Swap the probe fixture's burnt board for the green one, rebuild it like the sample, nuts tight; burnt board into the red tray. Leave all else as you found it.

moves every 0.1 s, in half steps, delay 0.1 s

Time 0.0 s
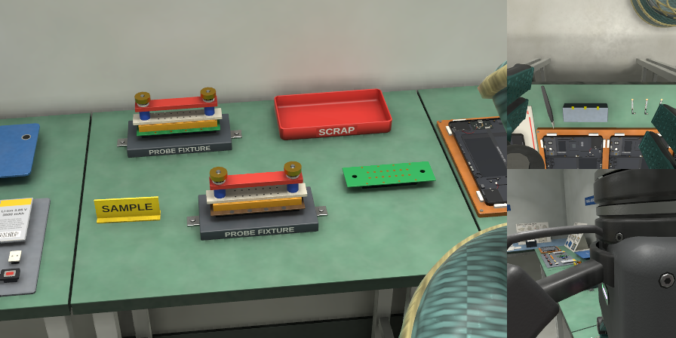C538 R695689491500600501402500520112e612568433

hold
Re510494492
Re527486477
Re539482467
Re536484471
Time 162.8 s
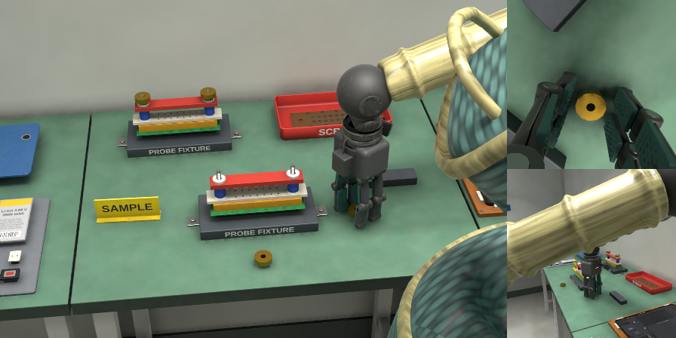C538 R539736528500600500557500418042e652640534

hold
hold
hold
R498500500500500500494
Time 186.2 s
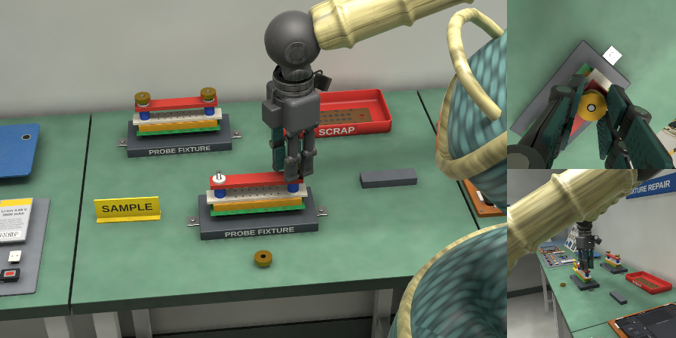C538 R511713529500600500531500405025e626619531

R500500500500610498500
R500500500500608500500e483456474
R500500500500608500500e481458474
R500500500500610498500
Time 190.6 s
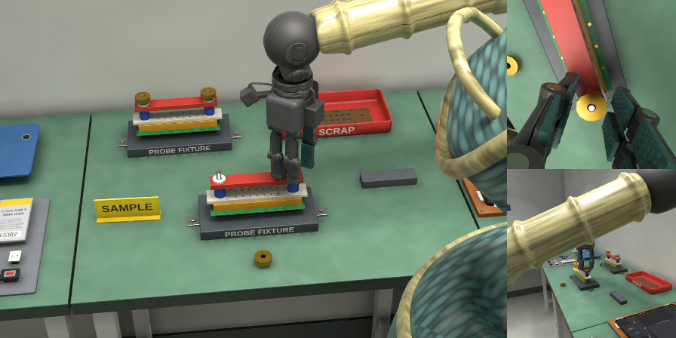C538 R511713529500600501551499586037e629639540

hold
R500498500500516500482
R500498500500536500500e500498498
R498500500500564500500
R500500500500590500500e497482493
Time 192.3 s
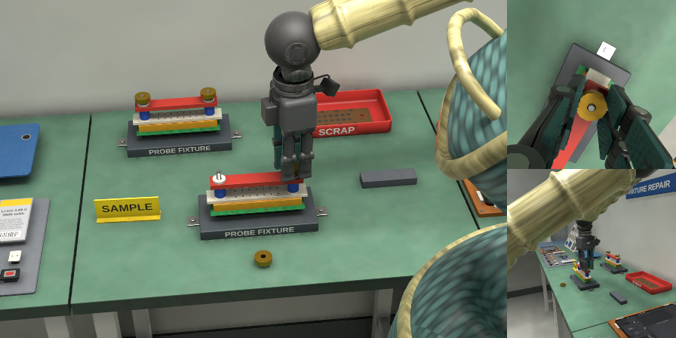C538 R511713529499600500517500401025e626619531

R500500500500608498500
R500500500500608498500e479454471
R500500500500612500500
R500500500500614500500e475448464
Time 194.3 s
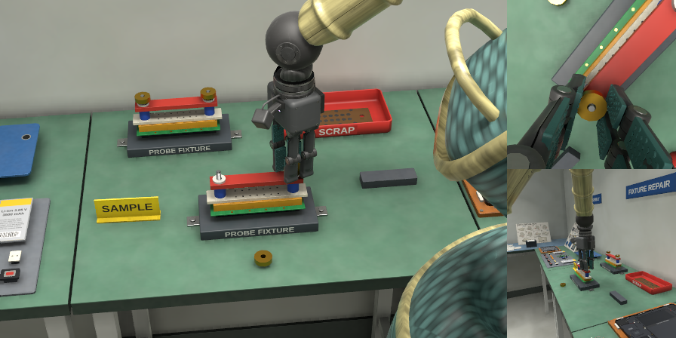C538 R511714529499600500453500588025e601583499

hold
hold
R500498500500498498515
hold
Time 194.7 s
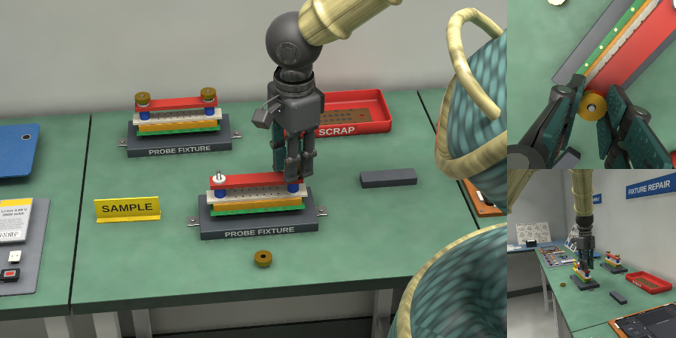C538 R511714529499600500453500588024e601583499

R500498500500498498500
R500500500500498498500
R500500500
hold
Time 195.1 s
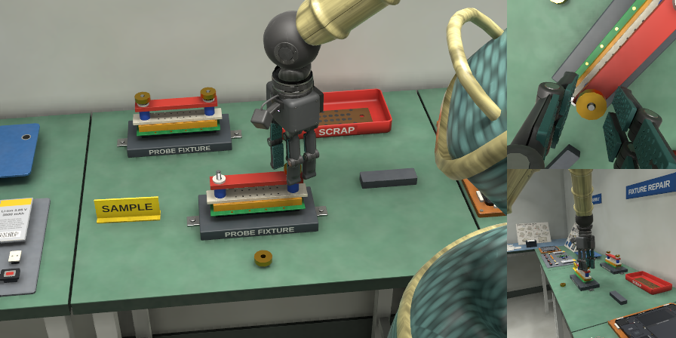C538 R511714529501600500452500588040e600583499

hold
hold
R500496500
R500488500
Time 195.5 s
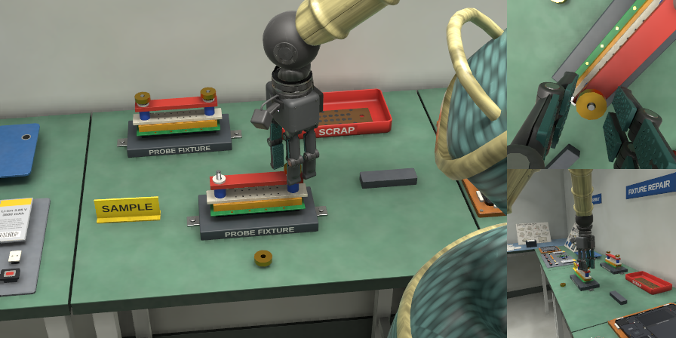C538 R511713529501600500452500588040e600582499

R500478498
R498470498500494500500
R495466493500462500500e534508513
R491468484500428500500e547524532
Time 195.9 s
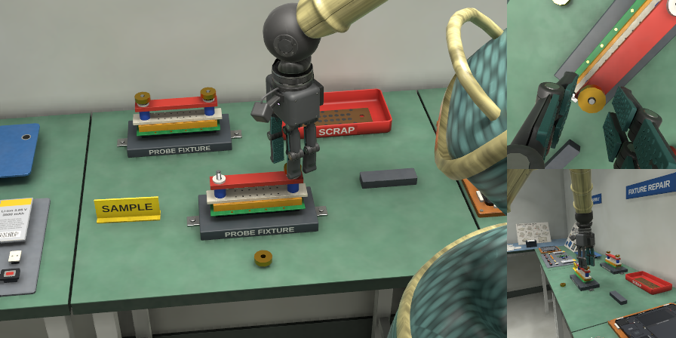C538 R511708529501600500447500585040e605582499

R488484469500410500500e539532540
R480498455500404500500e522534541
R476504446498402500500e510536543
R476506446498402500500e504538542
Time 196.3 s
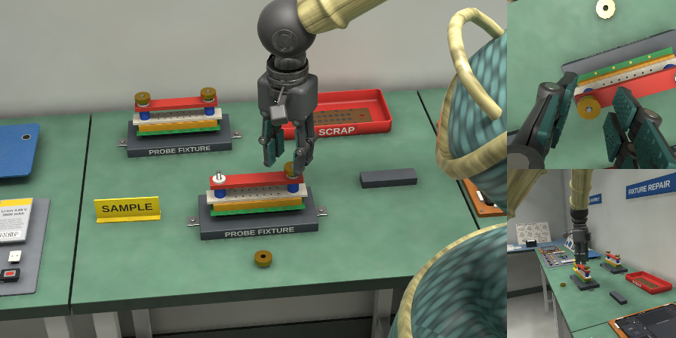C538 R508705521500600501405500533040e610589507

R478510447498402500500e500540541
R478514449498402500500e494542542
R480524457498402500500e489544545
R483534464498400500500e489550547
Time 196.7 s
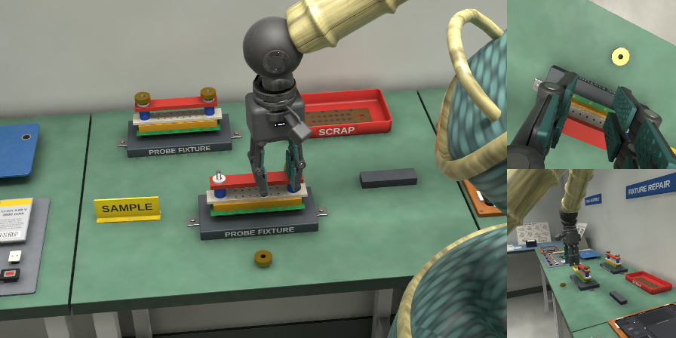C538 R503708510501600501408501460040e609598516

R487546471498402502500e488556549
R491552476498402502500e486558548
R492554478500402500500e483558544
R492556478500404500500e482558541
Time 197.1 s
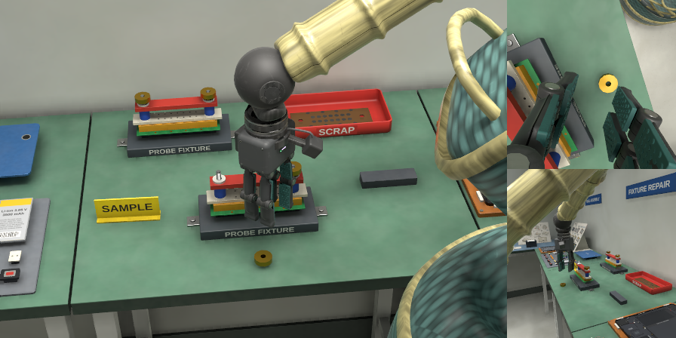C538 R500718504501600500460501408040e605610526

R492552480498410500500e482554537
R493544484498420502503e482544527
R495532487500442502500e488532518
R498518491500466500500e494520511
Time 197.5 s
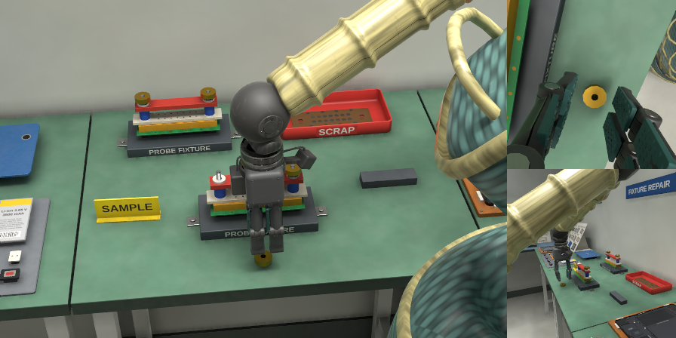C538 R499729501501600500522500402043e601620532

R499508496500484500500
hold
hold
R500512498
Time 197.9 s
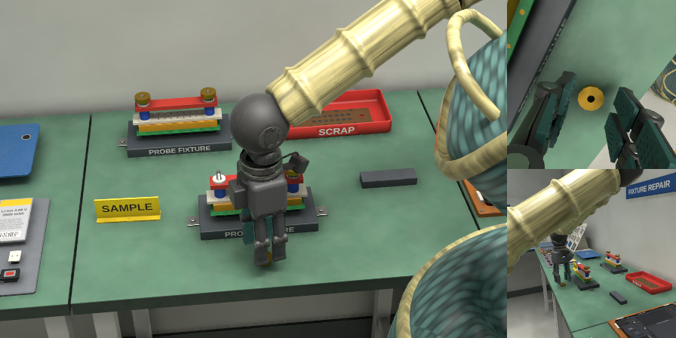C538 R498730500501600500533500406043e601621533

R498524498
R498528500
R500524500
R500514500
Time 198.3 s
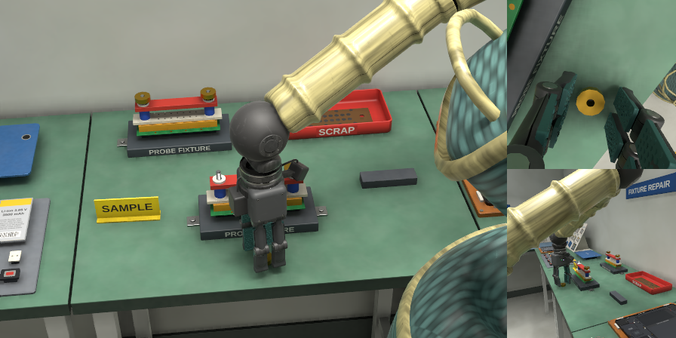C538 R498735500501600500532500405043e599622534

R500504500
hold
R500498498500500500478
hold
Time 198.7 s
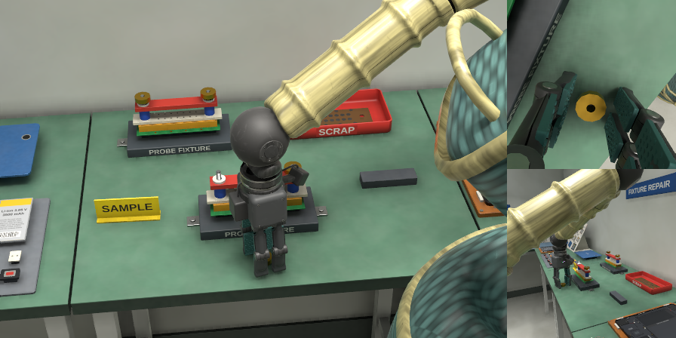C538 R498736500501600500532500405042e598623534

R500500500
hold
hold
R500502500500500500492
hold
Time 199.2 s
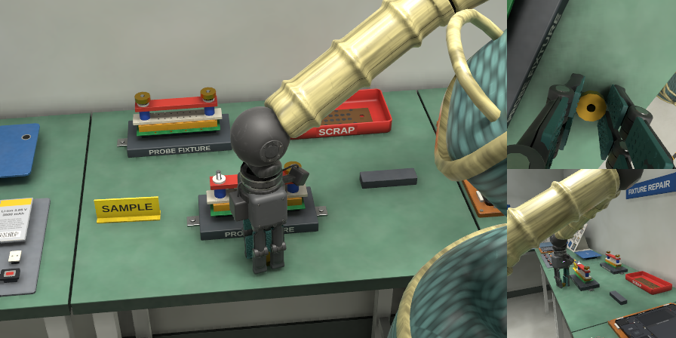C538 R498736500501600500532500405027e598623534

hold
R498492500e504502503
R498480500500494500500e510498502
R497464504500466500500e518500502
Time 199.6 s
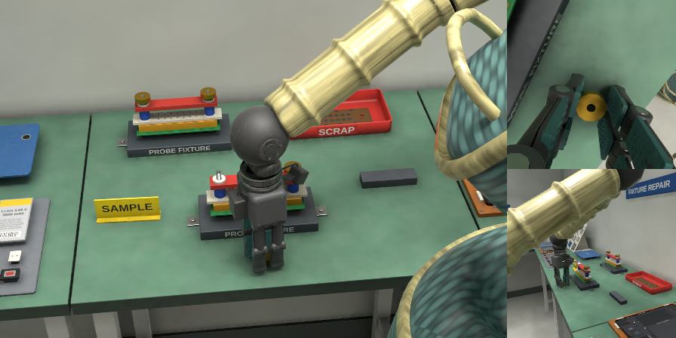C538 R498735500501600500533500406027e599623534

R496450507500434500500e525508505
R491446515500414500500e525514509
R485446522500408500500e520516510
R485446525500406500500e515518509
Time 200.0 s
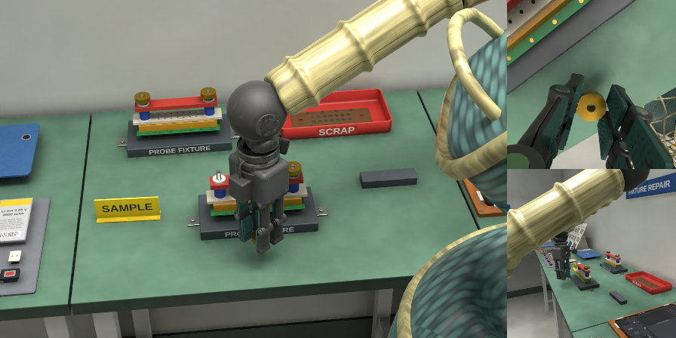C538 R496723503500600500580500440027e604625536

R485444525500404500500e515516509
R482446527500404500500e510520510
R482452529500404500500e504524511
R479462535500404500500e500526512
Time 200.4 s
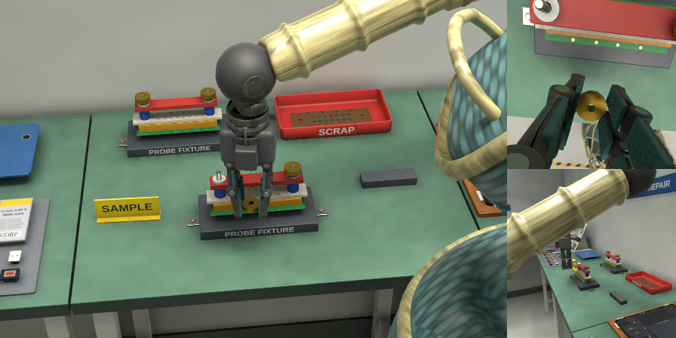C538 R493711509500600500600500508027e607630538

R476474540500404500500e493526513
R473486545500406500500e487530514
R470494549500408500500e483536515
R472500549500412500500e483536515
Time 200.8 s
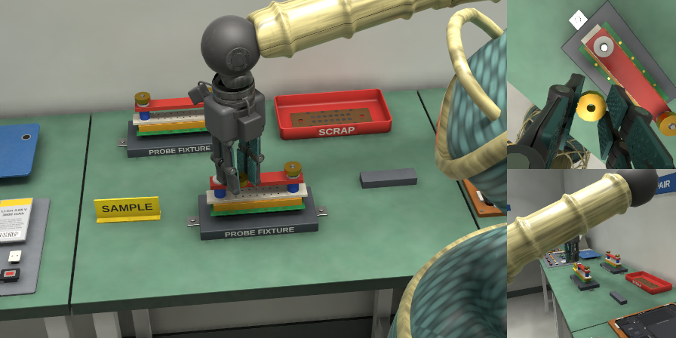C538 R488708517501600500576500565027e605634540

R478502536500432500500e486526509
R485502522502458500500e491516506
R494500509502480500500e497508504
Re500500500
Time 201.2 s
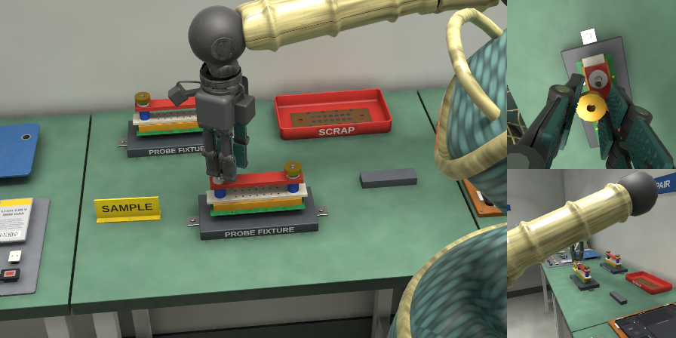C538 R484708524501600500541499591027e602640542

R500500500
hold
hold
R496500501
R491500504
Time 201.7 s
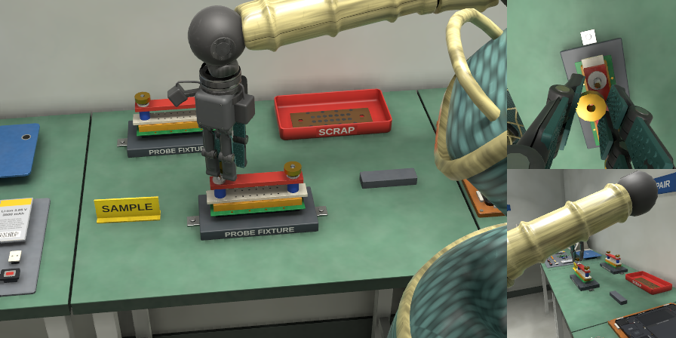C538 R484708525501600500541499591027e602640542

R489500504
R489500504
R491500504
R491502504
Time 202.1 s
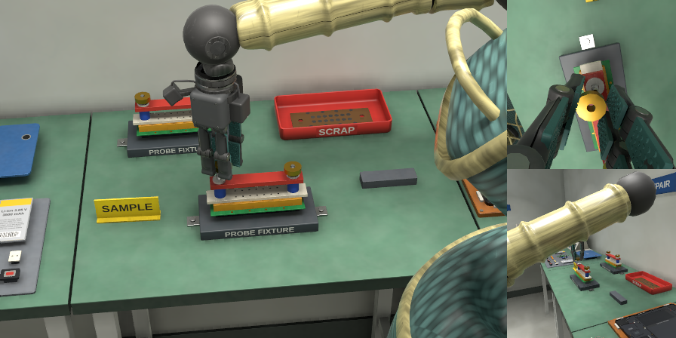C538 R482708526501600500541499591027e600640542

R489502504
R491502502
R496502501
R500506500
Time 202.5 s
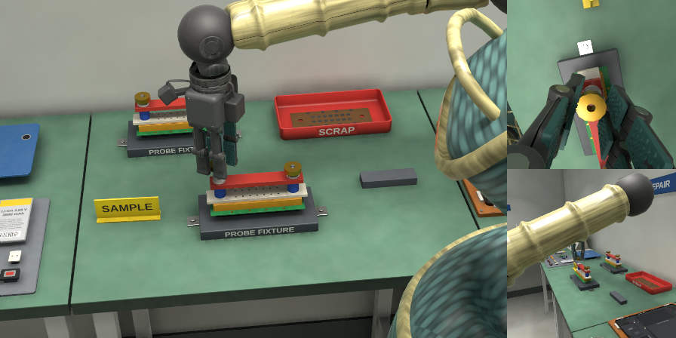C538 R480709526501600500541499591027e598641542

R500508500
R500510498
R500510498
R500510498
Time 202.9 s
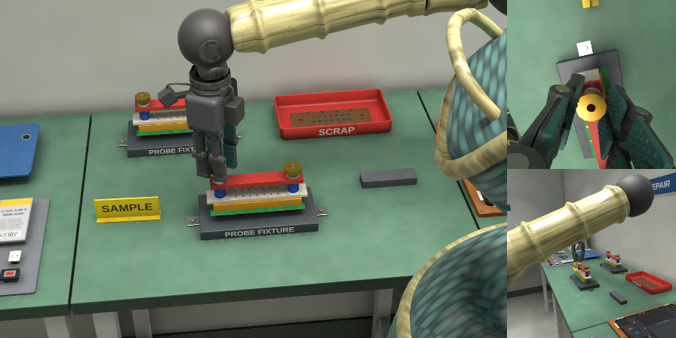C538 R480711527501600500541499591027e598641542

R500508500
R500506498
R500498498
hold
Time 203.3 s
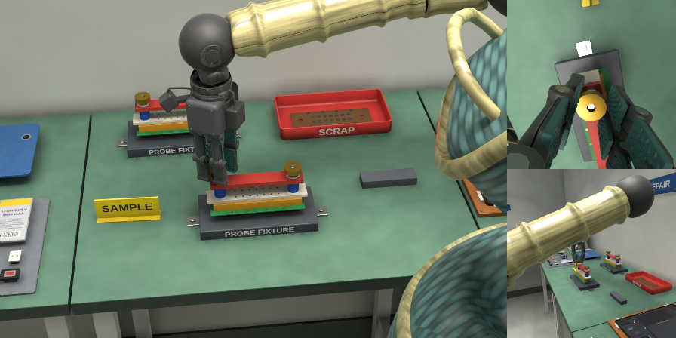C538 R480712527501600500541499591027e598641543

hold
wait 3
R498498498500542502500
R498500498500586502500e498478491
R498500498500602500500
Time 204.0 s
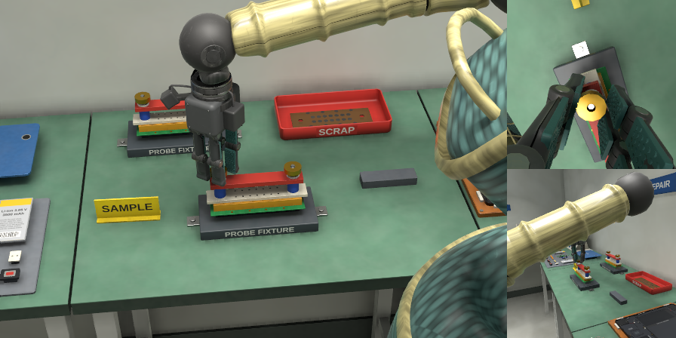C538 R480712527500600501567499574027e598639542

R498500498500604500500e496470487
R498500498500606500500
R498500498500606500500e496470487
R498500498500606500500
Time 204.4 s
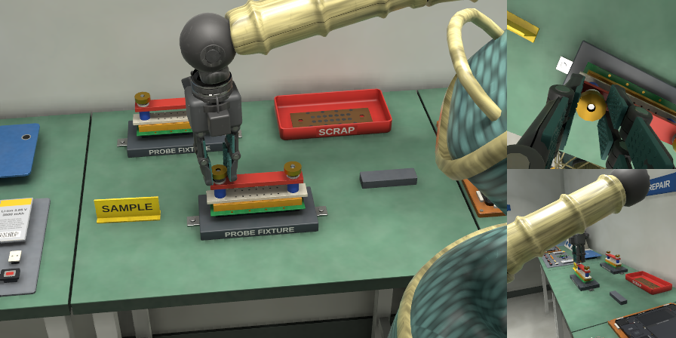C538 R480712527500600500600500505027e597632539

R496500497500606500500e493466482
R496500497500606500500
R496500497500608500500e492464480
R496500497502608500500
